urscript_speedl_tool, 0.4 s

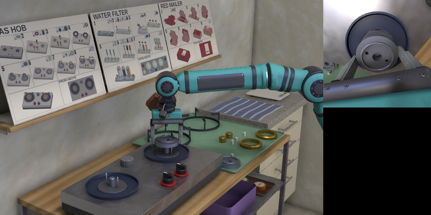R 17 692 1690, 0 100 0, -100 0 -6, 93. Camera 831, 0 31 95, 100 0 0

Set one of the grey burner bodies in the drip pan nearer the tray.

speedl(in_tool([-0.002, -0.001, 0.023, 0.00, 0.00, 0.00]), a=5)
rq_move(63)
